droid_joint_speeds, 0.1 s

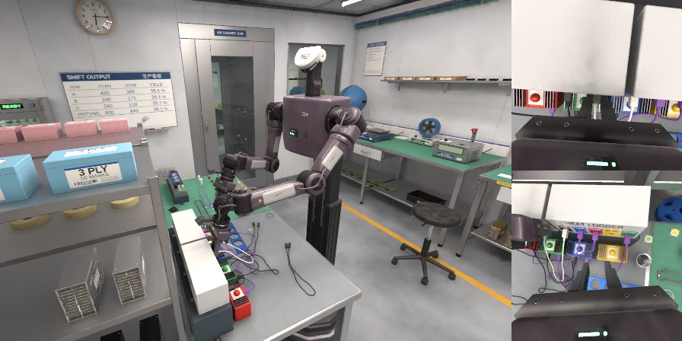R joints 4 3 -14 109 -15 -84 30, 537 -117 233, 46 7 -88, 1 -100 -7, 28. L joints 41 -1 -23 48 -34 -68 43, 660 56 141, 26 -6 -96, -20 -98 0, 14. Torso joints 922. Base. Camera 996 785 790, -56 -74 -36, -79 61 -2

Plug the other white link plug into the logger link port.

[0.00, 0.00, 0.00, 0.01, 0.00, 0.00, 0.00, 0.75, 0.00, 0.00, 0.00, 0.01, 0.00, 0.00, 0.00, 0.75, 0.000, 0.000, 0.000, 0.00]
